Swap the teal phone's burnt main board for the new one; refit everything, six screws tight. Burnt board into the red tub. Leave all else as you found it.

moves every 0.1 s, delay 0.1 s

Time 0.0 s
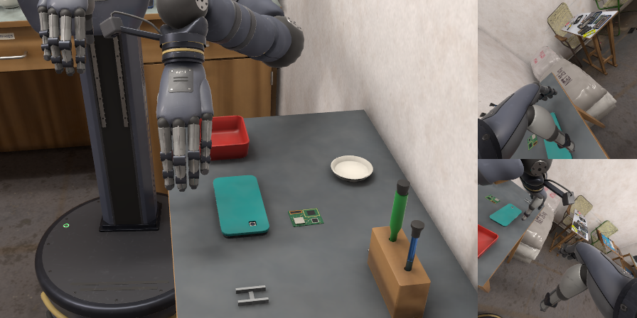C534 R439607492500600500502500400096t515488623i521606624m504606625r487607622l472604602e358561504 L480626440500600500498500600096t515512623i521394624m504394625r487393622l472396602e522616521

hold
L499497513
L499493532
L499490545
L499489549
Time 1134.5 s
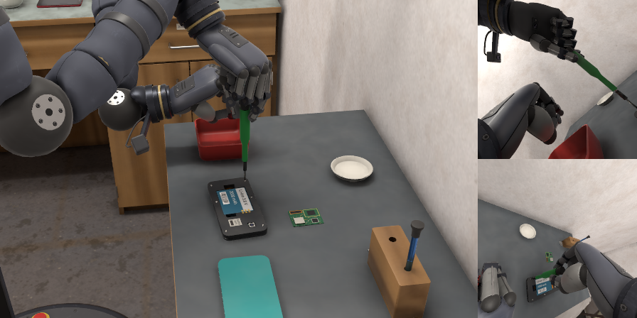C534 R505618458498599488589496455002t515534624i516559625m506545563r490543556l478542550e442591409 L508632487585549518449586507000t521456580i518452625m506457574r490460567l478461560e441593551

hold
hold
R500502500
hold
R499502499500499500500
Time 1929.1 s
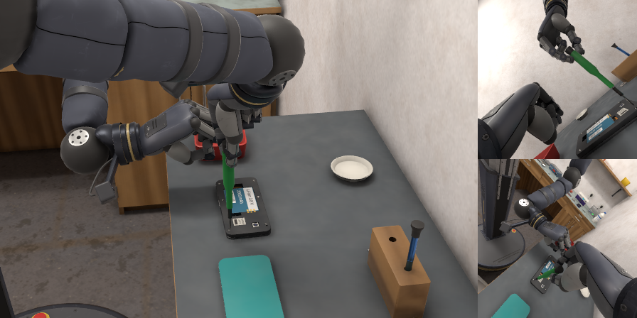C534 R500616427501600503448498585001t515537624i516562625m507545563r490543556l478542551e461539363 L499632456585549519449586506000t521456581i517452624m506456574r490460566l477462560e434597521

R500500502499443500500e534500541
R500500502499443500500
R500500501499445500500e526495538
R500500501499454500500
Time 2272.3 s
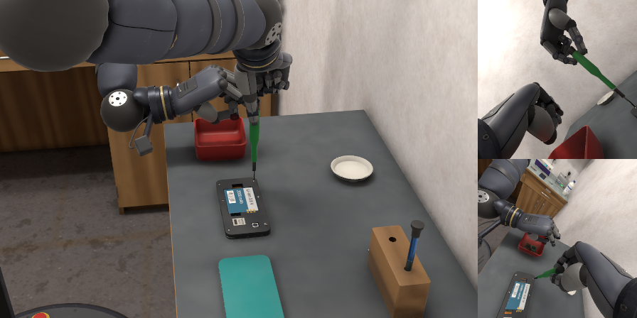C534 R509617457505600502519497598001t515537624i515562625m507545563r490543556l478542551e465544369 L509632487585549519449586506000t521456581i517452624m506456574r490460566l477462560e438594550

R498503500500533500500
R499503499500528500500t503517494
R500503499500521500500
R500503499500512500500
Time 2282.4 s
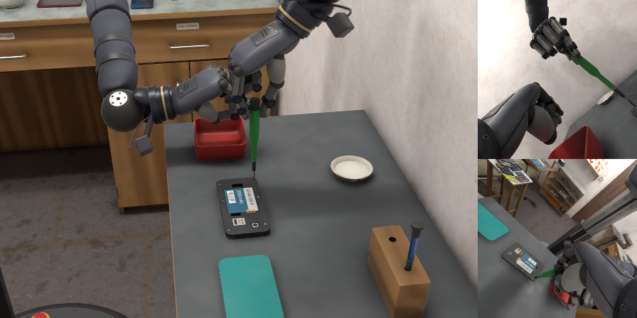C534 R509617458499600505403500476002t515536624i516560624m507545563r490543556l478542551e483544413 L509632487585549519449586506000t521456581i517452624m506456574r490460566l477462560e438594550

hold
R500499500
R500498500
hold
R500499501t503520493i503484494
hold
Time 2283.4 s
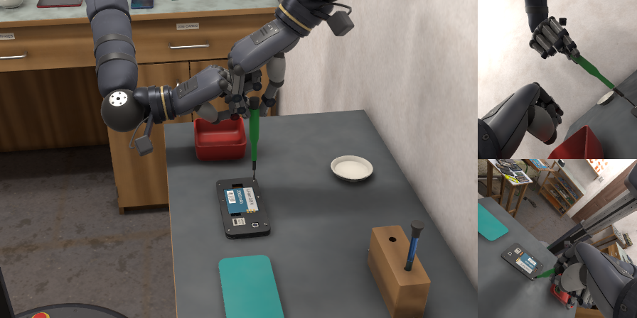C534 R509617459499600505403500476001t516537624i516561625m507545563r490543556l478542551e483543413 L509632487585549519449586506000t521456581i517452624m506456574r490460566l477462560e438594550

R500502500
hold
hold
R500499500
R500498500
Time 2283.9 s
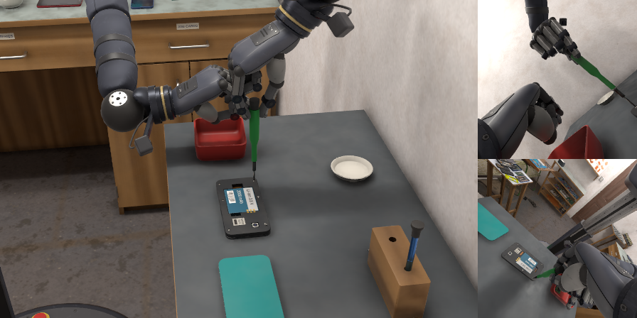C534 R509617459499600505403500476001t516537624i516561625m507545563r490543556l478542551e483544414 L509632487585549519449586506000t521456581i517452624m506456574r490460566l477462560e438594550

R499498499
hold
R499500500
hold
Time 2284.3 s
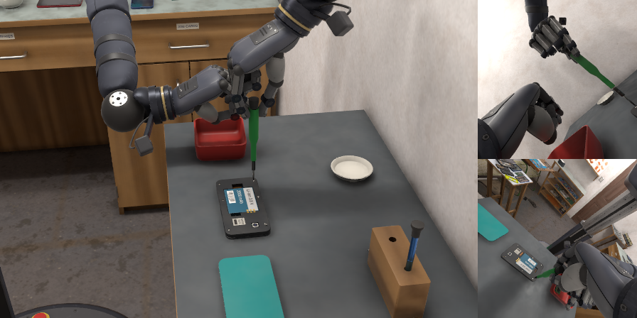C534 R509617458499600505403500476001t516537624i516561625m507545563r490543556l478542551e483543413 L509632487585549519449586506000t521456581i517452624m506456574r490460566l477462560e438594550

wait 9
R500500500
hold
hold
hold
hold
hold
hold
hold
hold
R500500501
hold
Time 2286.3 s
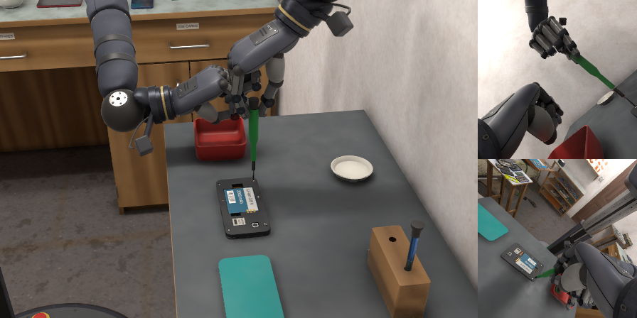C534 R509617459499600505403500476001t516537624i516561625m507545563r490543556l478542551e483544413 L509632487585549519449586506000t521456581i517452624m506456574r490460566l477462560e438594550

R500500500
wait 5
R500501500
R500502500
hold
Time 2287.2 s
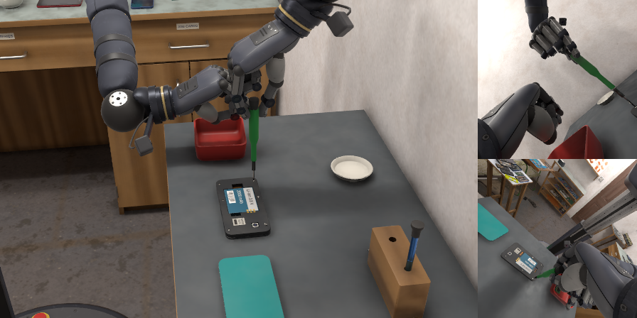C534 R509617459499600505403500476001t516537624i516561625m507545563r490543556l478542551e483544413 L509632487585549519449586506000t521456581i517452624m506456574r490460566l477462560e438594550

hold
R500502500
hold
R500502500
R500503500500501500500
R501503500500507500500e500499498
R501503499500515500500
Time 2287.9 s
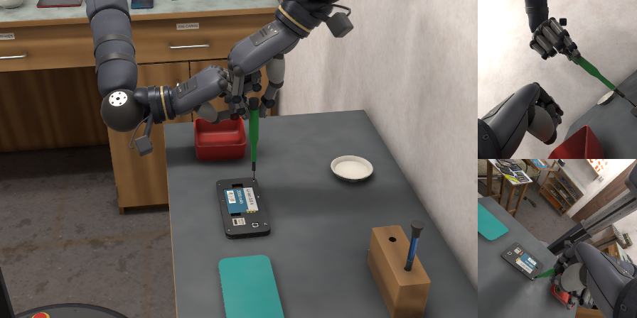C534 R509617459499600505403500477001t516537624i516561625m507545563r490543556l478542551e483544413 L509632487585549519449586506000t521456581i517452624m506456574r490460566l477462560e438594550

R501503498500524500500
R500503498500530501500
R500503498500533501500
R500503498500534500500e493504469
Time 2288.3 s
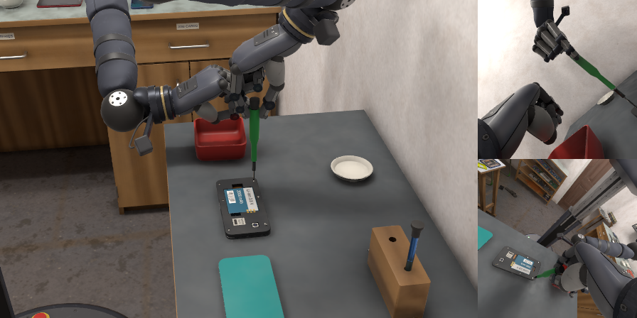C534 R510617459500600505400500508001t515537624i516561625m507545563r490543556l478542551e482545408 L509632487585549519449586506000t521456581i517452624m506456574r490460566l477462560e438594550

R500503498500535500500
R500503498500535500500
R500503498501534500500
R500503498501533500500e487502468
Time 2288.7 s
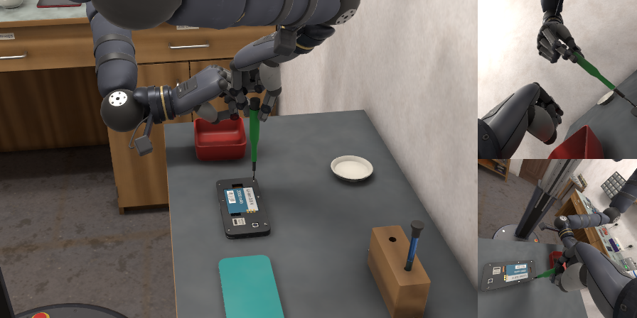C534 R510617458502600504416500555001t515537624i516561625m507545563r490543556l478542551e478547394 L509632487585549519449586506000t521456581i517452624m506456574r490460566l477462560e438595550

R500502498500527500500
R500502499500520500500
R500503500500511500500
hold
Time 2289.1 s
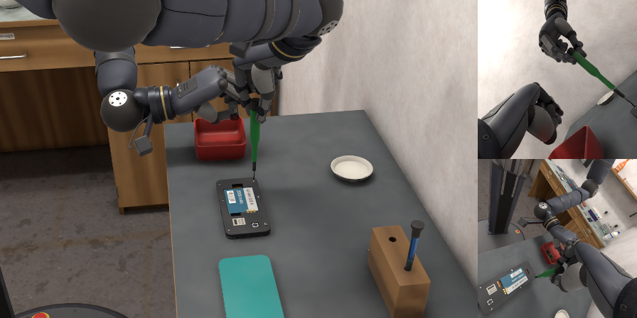C534 R510617458504600503445500584001t516537624i516561625m507545563r490543556l478542551e473547383 L509632487585549519449586506000t521456581i517452624m506456574r490460566l477462560e438594550

hold
hold
R499502499500507500500
R499503498500515500500
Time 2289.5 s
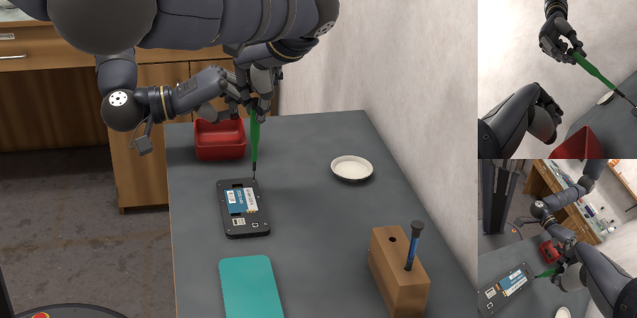C534 R510617458504600503446500584001t516537624i516561625m507545563r490543556l478542551e473547383 L509632487585549519449586506000t521456581i517452624m506456574r490460566l477462560e438594550

R499503498500524500500
R499503498500531500500
R498503498500534500500e489493478
R498503498500534500500
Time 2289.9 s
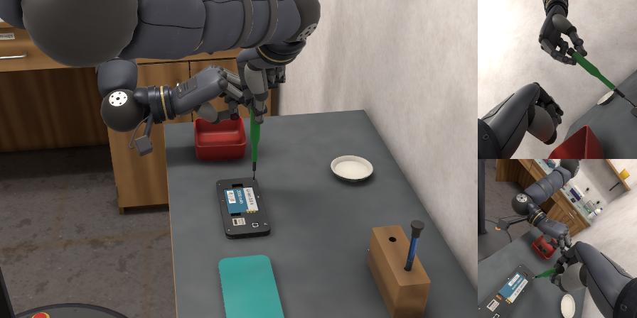C534 R510617457505600501476500597001t516537624i516561625m507545563r490543556l478542551e469547376 L509632487585549519449586506000t521456581i517452624m506456574r490460566l477462560e438594550

R499503499500533500500
R498503500500533500500e491500489
R498503500500533501500e486513491
R498503500500533500500
